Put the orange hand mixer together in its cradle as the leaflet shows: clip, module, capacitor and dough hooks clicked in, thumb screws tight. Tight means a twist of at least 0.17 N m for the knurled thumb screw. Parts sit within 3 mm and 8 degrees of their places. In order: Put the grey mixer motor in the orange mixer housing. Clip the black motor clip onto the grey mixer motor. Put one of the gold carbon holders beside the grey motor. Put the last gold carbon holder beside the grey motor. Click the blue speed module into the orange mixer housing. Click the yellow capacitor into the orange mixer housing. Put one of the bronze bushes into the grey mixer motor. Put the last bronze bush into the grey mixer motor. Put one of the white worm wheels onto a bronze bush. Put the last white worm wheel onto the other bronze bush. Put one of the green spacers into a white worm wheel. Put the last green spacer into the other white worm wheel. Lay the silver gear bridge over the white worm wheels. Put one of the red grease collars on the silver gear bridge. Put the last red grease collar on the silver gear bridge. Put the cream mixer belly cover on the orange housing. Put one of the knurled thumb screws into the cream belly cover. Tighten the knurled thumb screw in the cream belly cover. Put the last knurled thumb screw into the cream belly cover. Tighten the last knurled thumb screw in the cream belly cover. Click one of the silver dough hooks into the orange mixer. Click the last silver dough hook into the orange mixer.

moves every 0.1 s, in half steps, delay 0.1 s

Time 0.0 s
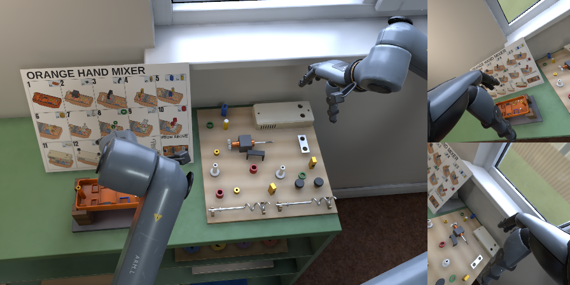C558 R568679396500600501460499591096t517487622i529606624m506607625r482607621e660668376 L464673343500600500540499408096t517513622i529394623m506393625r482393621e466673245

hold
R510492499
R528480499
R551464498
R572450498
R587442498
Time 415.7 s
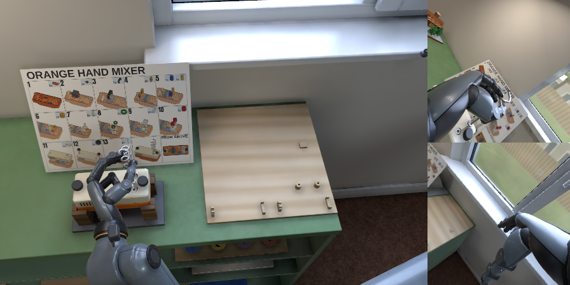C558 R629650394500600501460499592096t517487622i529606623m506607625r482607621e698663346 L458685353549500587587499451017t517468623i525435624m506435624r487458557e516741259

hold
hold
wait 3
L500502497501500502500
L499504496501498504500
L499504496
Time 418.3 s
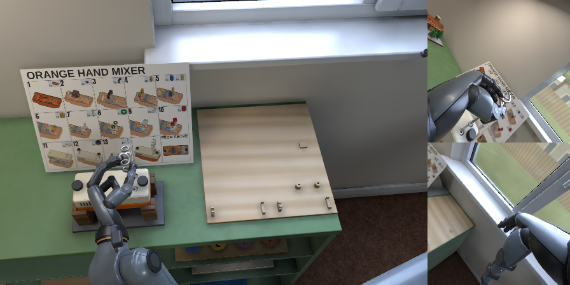C558 R629650394500600501460499592096t517487622i529606623m506607625r482607621e698663346 L458687352548499588588503452017t516469623i525435624m506435624r486457556e517741256

L498510501e495498483
L498500501500500500500e501500502
L498500501499500498500
hold
hold
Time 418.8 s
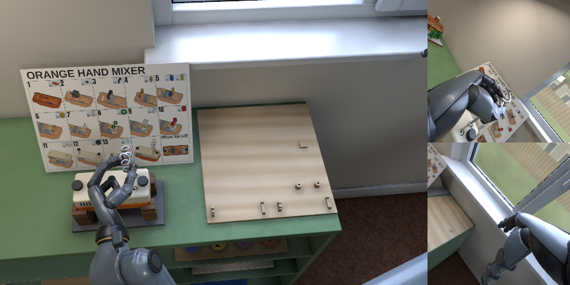C558 R629650394500600501460499592096t517487622i529606623m506607625r482607621e698663346 L458687352547499588588504453017t516469623i525435624m506435624r486457556e517741254

hold
hold
L498494501
L498488501
hold
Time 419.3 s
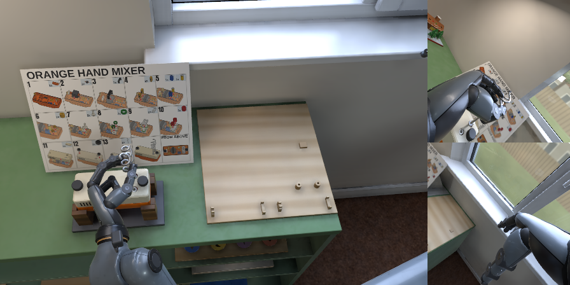C558 R629650394500600501460499592096t517487622i529606623m506607625r482607621e698663346 L457687352547499588588503453017t516469623i525435624m506435624r486457556e516741254

hold
hold
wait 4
L500500500499500498500
L499504498497502497500
L499506498496502495500
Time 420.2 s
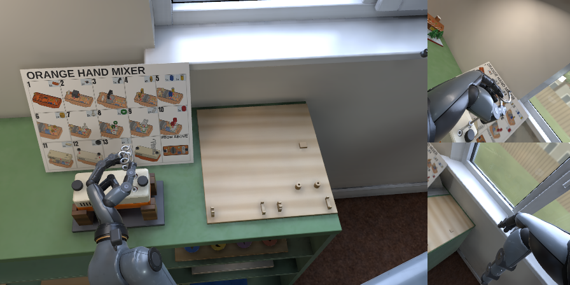C558 R629650394500600501460499592096t517487622i529606623m506607625r482607621e698663346 L457686352548499588588502452017t516469623i525435624m506435624r486457556e516741255

L500506500
hold
L502502499
L502504499
L500504500
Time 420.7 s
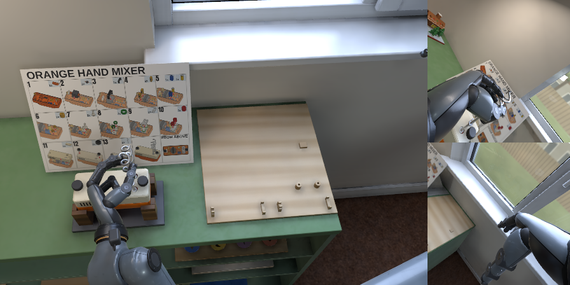C558 R629650394500600501460499592096t517487622i529606623m506607625r482607621e698663346 L457687352548500588588500452017t516469623i525435624m506435624r486457556e515740254

L500504500
L500504500
L500506500
L500508500
L499508498
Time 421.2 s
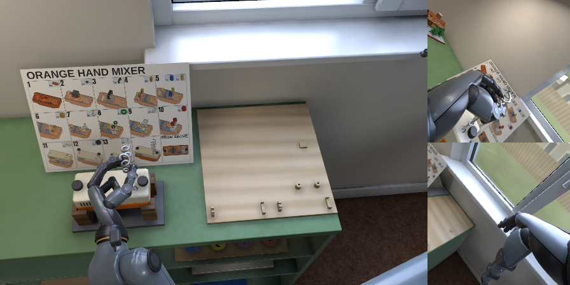C558 R629650394500600501460499592096t517487622i529606623m506607625r482607621e698663346 L457688352548500588588500452017t516469623i525435624m506435624r486457556e516741254

L500508497
L502508499
L502508499
L500506500
hold
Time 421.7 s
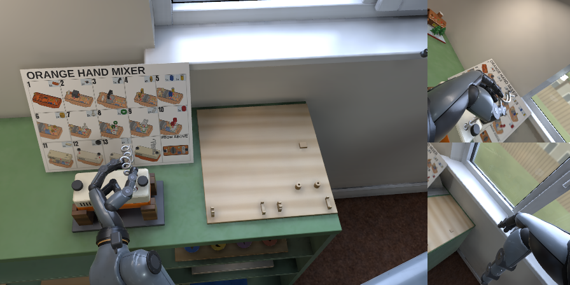C558 R629650394500600501460499592096t517487622i529606623m506607625r482607621e698663346 L458691352548500588588500452017t516469623i525435624m506435624r486457556e517741253

hold
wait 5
L500504500
L500508500t505470487
L500510500
L500510500
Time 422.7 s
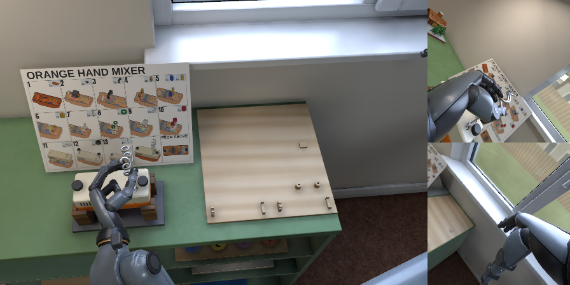C558 R629650394500600501460499592096t517487622i529606623m506607625r482607621e698663346 L457692352548500588588500452017t516469623i525435624m506435624r486457556e518741253

L500512500
L499516498
L497518500499500498500
L497522500
hold
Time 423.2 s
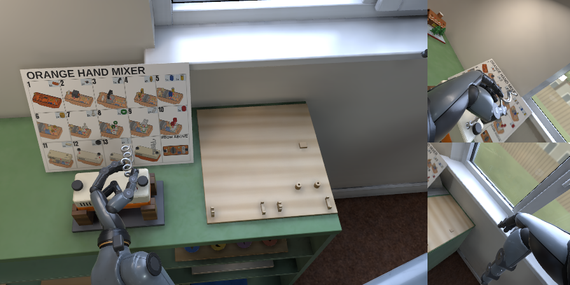C558 R629650394500600501460499592096t517487622i529606623m506607625r482607621e698663347 L458692351548499588588502452017t518469623i525435624m506435624r486457556e519741252

hold
Lt503469486i499517494
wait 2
L496514501
L496510501
L496504501
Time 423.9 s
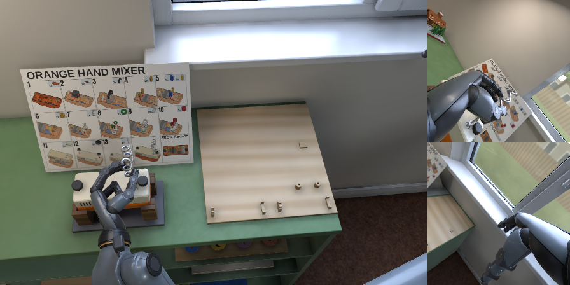C558 R629650394500600501460499592096t517487622i529606623m506607625r482607621e698663347 L458693351548499588588502452017t517468623i525435624m506435624r486457556e519741252

L498500501
L498496501
L500492500
hold
hold
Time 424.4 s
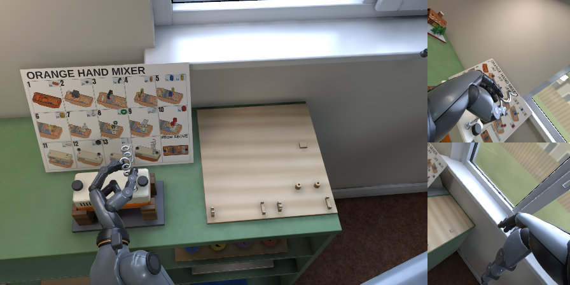C558 R628650394500600501460499592096t517487622i529606623m506607625r482607621e698663346 L457692352548500588588500452017t516468623i525435624m506435624r486457556e518741253

hold
Lt503483495i499509498m500509497
Lt501500500i500501500m500501500
Lt500501500i500499500m500499500
Lt500501500i500498500m500498500
Lt500501500i500498500m500498500
Lt500502500i500497500m500498500
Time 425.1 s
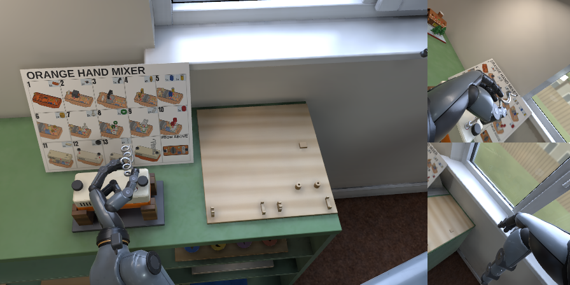C558 R629650394500600501460499592096t517487622i529606623m506607625r482607621e698663346 L458691352548500588588500452022t516471623i525433625m506433625r486457556e518741253

Lt501510500i501492500m500492500r500501504
Lt501513500i501489500m500489500r500503506
Li501493500m500492500r500503507
L500500500t500505500i500497500r500501506
Li500499500r500500504
